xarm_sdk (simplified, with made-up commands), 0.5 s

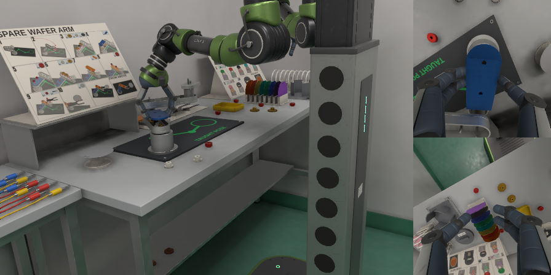R 261 -460 232, 0 0 -100, 36 93 0, 39, tips 0 -29 145, 12 28 146, -12 28 147. L 395 230 118, 0 0 -100, 57 82 0, 51, tips 0 34 146, 12 -34 146, -12 -34 147. Base. Camera -429 1112 403, 56 -77 -30, -82 -57 -6
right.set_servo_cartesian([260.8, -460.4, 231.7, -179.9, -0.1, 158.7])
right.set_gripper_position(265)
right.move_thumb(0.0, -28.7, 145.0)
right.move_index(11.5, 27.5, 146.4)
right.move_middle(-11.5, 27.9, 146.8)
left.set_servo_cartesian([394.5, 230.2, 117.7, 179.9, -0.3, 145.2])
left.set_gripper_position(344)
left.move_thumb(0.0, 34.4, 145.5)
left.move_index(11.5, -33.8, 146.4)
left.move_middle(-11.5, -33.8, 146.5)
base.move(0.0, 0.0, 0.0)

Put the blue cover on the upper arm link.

right.set_servo_cartesian([260.9, -460.5, 231.7, -179.9, -0.1, 158.7])
right.move_index(11.5, 27.5, 146.3)
right.move_middle(-11.5, 28.0, 146.7)
left.set_servo_cartesian([394.3, 230.2, 104.6, 179.8, -0.3, 145.2])
left.set_gripper_position(247)
left.move_thumb(0.0, 23.9, 143.7)
left.move_index(11.5, -24.6, 144.6)
left.move_middle(-11.5, -24.5, 144.6)
base.move(0.1, 0.0, 0.0)
